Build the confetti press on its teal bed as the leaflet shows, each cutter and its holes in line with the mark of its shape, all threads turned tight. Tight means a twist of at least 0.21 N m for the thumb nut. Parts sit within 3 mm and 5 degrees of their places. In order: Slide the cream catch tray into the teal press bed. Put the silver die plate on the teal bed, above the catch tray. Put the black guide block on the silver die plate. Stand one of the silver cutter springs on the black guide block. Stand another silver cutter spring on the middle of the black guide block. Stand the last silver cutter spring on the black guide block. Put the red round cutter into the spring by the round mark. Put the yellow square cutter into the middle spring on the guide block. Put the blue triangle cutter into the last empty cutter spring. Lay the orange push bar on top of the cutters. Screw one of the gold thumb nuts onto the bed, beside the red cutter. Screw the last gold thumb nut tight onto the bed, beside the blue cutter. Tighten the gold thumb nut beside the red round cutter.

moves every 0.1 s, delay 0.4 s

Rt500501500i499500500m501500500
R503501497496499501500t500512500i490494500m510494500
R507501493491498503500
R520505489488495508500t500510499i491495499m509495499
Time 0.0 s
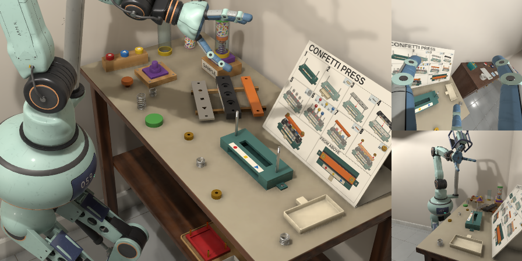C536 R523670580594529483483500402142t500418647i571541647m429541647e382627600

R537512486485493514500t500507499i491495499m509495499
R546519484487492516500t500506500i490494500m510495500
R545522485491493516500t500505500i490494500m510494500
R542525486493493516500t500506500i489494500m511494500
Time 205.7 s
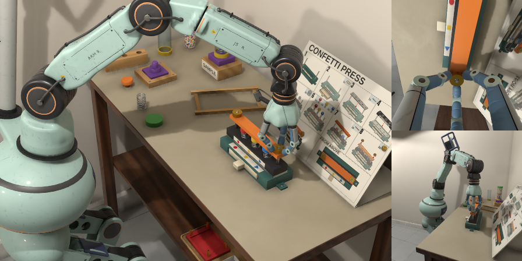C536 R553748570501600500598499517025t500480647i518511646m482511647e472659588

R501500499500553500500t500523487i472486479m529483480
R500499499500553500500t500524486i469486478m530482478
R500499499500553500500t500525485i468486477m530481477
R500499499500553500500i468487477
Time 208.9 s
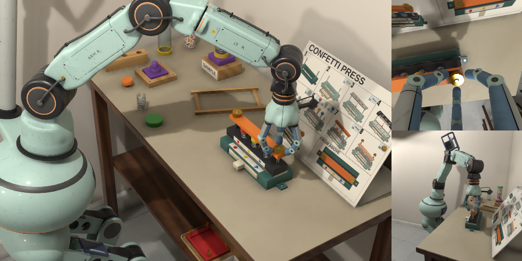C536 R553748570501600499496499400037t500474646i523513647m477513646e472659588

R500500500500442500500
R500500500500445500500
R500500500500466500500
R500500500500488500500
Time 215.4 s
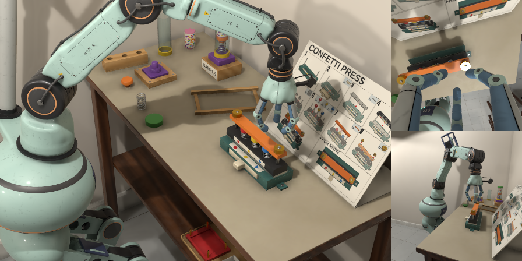C536 R550733576501600499487499401041t500471647i525514646m476515647e466652592

R489500517500450501500
R489501517500451501500
R489501517501449500500
R489502517501450500500
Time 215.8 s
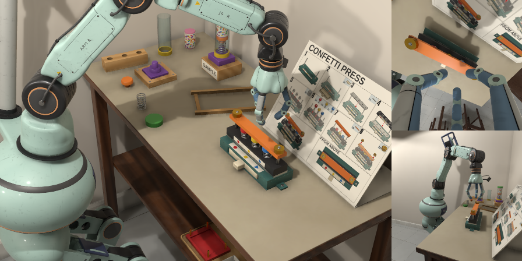C536 R544732585501600500558499419041t500471647i525514646m476515647e461647596

R489503517500450500500
R489504517500450501500
R489505517500451501500
R489506518500449500500
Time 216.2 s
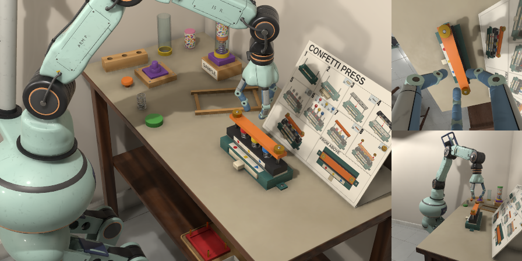C536 R540732592501600500598499481041t500471647i525514646m476515647e457644599

R488507519501449500500
R488509519501449500500
R488512519500450500500
R489517517500455500500
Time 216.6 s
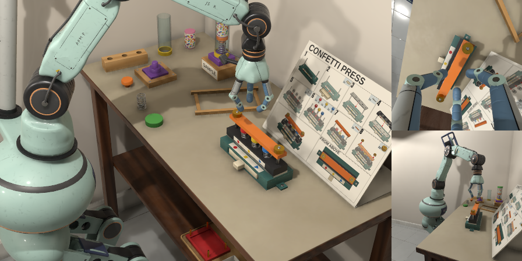C536 R535734600500600500584500554041t500471647i525514646m476515647e453642601

R491520513500462500500
R495522507500478500500
R499521502
R500513500500499500500
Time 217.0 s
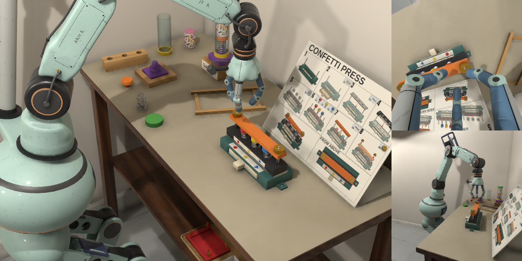C536 R530738608500600500524500597041t500471647i525514646m476515647e450640604

hold
hold
R500500500
Rt500505500i496498500m504497500
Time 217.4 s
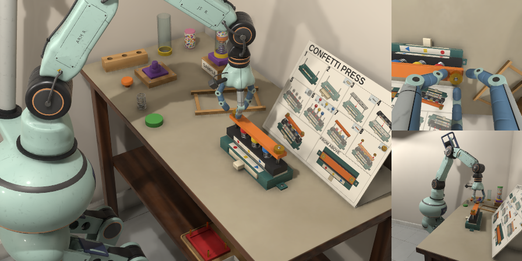C536 R528747612500600500488500599041t500471647i525514646m476515647e452642606

R501500500
R502500500t500506500i496498500m504497500
R502500500500502500500t500505500i496498500m505497500
R501500500500504500500t500505500i496498500
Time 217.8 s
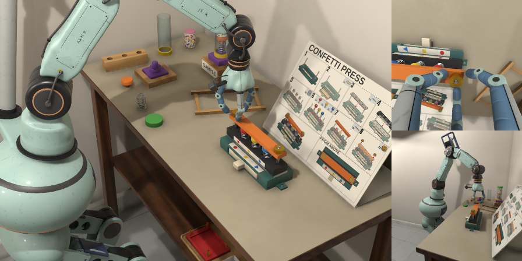C536 R528748612500600500488501599041t500472647i525514646m476515647e452642606

R500500500500509500500t500505500i496498500m505497500
R500500500500517500500t500501500i496498500m505497500
R500500501500534500500t500502499i499500499m501499499
R500501501500550500500t500512494i486493493m513492492
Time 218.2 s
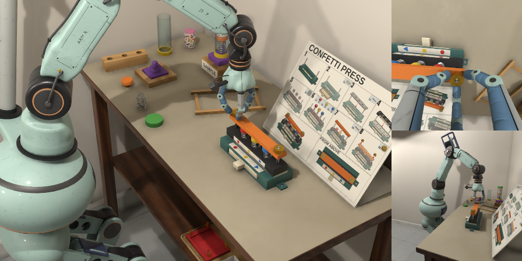C536 R528748612501600500489500599029t500478647i521512647m480511647e453642606

R500501500500557500500t500522488i474487484m524484483
R499500500500559500500t500525486i473485482m526481480
R499500500500559500500t500525486i472485481m525480480
R499499500500558500500t500526485i471484479m526478478
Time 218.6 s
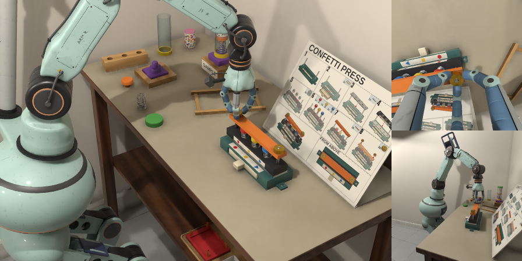C536 R528748612500600500518500598024t500480647i519510647m484510647e453642606

R499499500500559500500t500527484i470484478m527477477
R499499501500559500500m526476477
R499499501500559500500i469484478
R500499501500559500500
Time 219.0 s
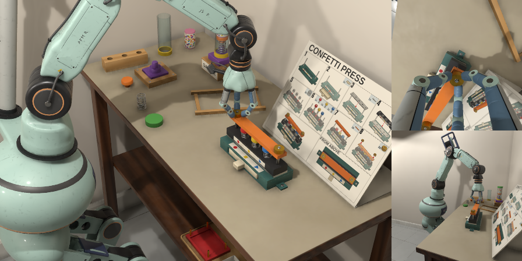C536 R528748612500600499592500539020t500482646i516509645m487512645e453642606

R500499501500558499500
R500499501500559499500
R500499501500559500500i469485478m524474477
R501499501500557500500
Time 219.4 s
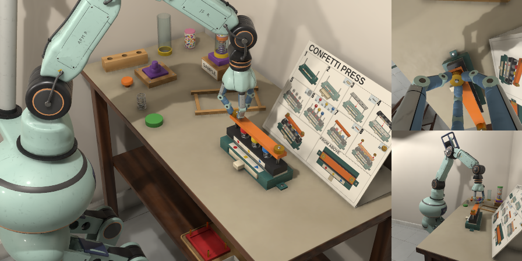C536 R528748612500600500589500454020t500482646i516509645m487511645e453643606

R501499501500544500500i467487477m522472477
R502499501500529499500
R500500500500495500500m521471477
Rt501527484i467489478
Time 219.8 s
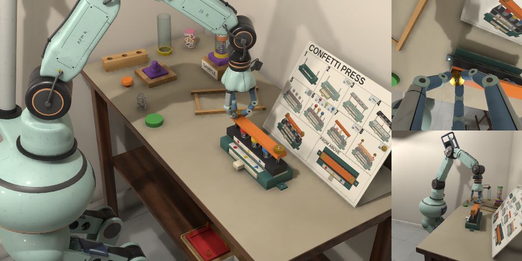C536 R528748611500600500522500402020t500482646i518507645m489513645e453642606

hold
hold
Rt501527484m521470477
Rt501521489i475489485m520478483
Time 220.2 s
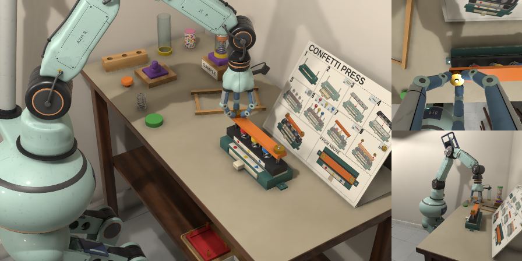C536 R528748612500600500502500400020t500482646i517508645m489512645e453642606

Rt500508497i491496496m507492496
Rt500499500i501501500m499500500
Rt500497500i502502500m497501500
Rt500495500i503503500m496502500
Rt500487499i511508500m485505500
Rt500489500m485504501
Ri507505500m490502500
Rm496500500
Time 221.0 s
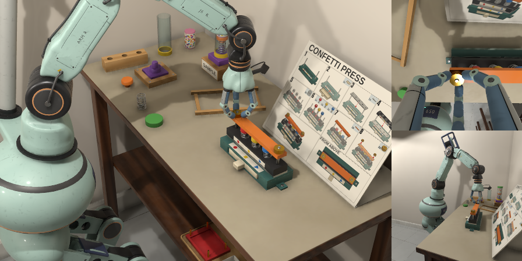C536 R528748612500600500503500400024t500480647i519509646m487513646e453642606

Ri501501501
Ri500500501
hold
R500499500
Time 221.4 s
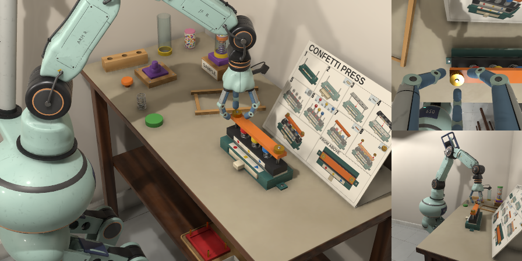C536 R528748612500600500503500400049t500467646i528516646m473517646e453642606

R500497500
R500494500
R500485500
R500474500
R497461500
R494454499499500498500
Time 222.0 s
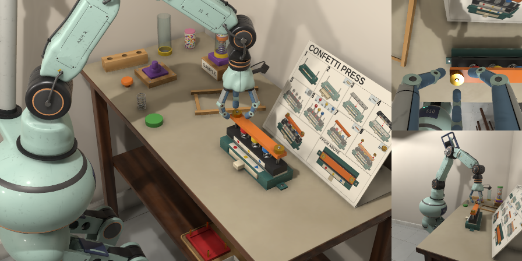C536 R528748612500600500503500400050t500467647i529516647m472516646e453642606

R491458499497500489500
R491467500496500479500
R491478500499500473500
R493487499503499470500
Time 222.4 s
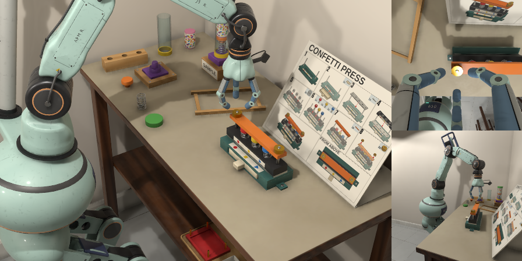C536 R527737612500600500503500400050t500467647i529516647m472516646e448639605

R495490498505499472500
R495491499504499476500
R497491499503499482500
R498492500502499488500
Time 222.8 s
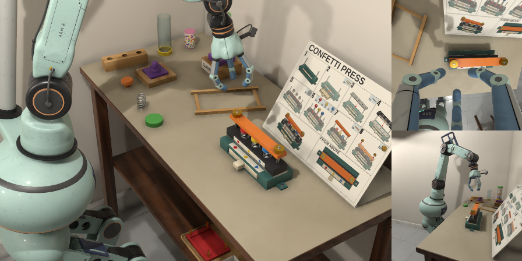C536 R524722611527596497502496400050t500467647i529516647m472516646e427630604

R499495500501500494500
hold
hold
hold
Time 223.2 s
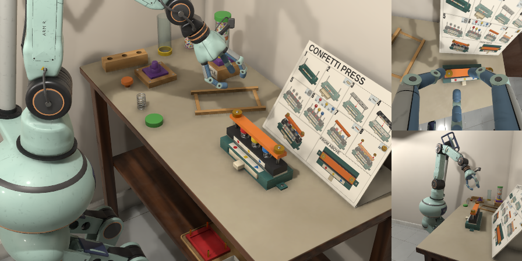C536 R523717611560580503503501400050t500467647i529516647m472516646e410626601

hold
hold
hold
hold
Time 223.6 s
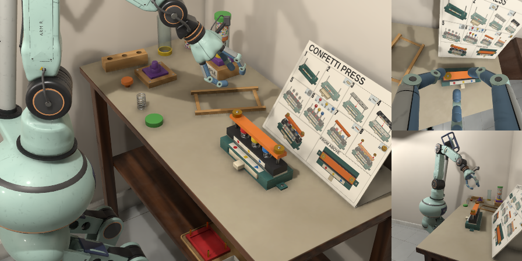C536 R523716611564577503503502400050t500467647i529516647m472516646e407626601

hold
hold
hold
hold
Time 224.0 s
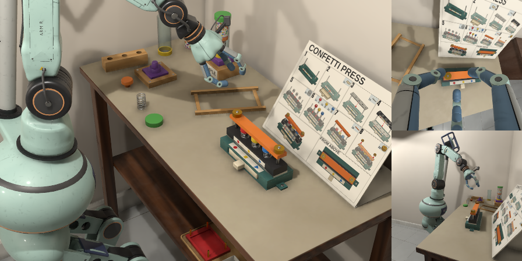C536 R523716611564577503503502400050t500467647i529516647m472516646e407626601

hold
hold
hold
hold
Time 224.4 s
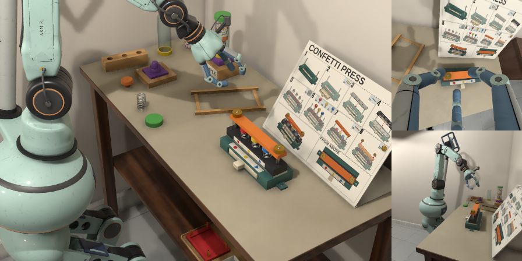C536 R523716611564577503503502400050t500467647i529516647m472516646e407626601

done
